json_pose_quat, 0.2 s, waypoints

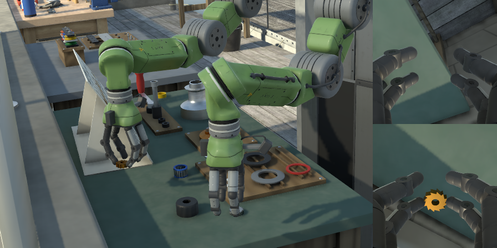R 586 -121 101, 1 0 -100, -33 94 0, 25, tips 18 -21 146, 18 21 147, -18 22 147, -18 -22 147. L 580 253 111, 0 0 -100, 77 64 0, 42, tips 18 29 147, 18 -29 147, -18 -29 147, -18 29 147. Base. Camera 1294 1097 686, -56 -76 -34, -79 61 -7
{"right": {"position": [0.586, -0.121, 0.101], "rotation": [0.006, -0.167, 0.986, -0.001], "gripper": 0.025, "thumb": [0.018, -0.021, 0.146], "index": [0.018, 0.021, 0.147], "middle": [-0.018, 0.022, 0.147], "ring": [-0.018, -0.022, 0.147]}, "left": {"position": [0.580, 0.253, 0.111], "rotation": [0.000, -0.425, -0.905, 0.002], "gripper": 0.042, "thumb": [0.018, 0.029, 0.147], "index": [0.018, -0.029, 0.147], "middle": [-0.018, -0.029, 0.147], "ring": [-0.018, 0.029, 0.147]}, "base": [0.000, 0.000, 0.000]}

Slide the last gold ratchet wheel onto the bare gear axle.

{"right": {"position": [0.580, -0.104, 0.113], "rotation": [0.000, -0.180, 0.984, 0.000], "gripper": 0.026, "index": [0.018, 0.021, 0.146], "middle": [-0.018, 0.018, 0.145], "ring": [-0.018, -0.017, 0.145]}, "left": {"position": [0.581, 0.252, 0.111], "rotation": [0.000, -0.425, -0.905, 0.001], "gripper": 0.043, "ring": [-0.018, 0.030, 0.147]}}
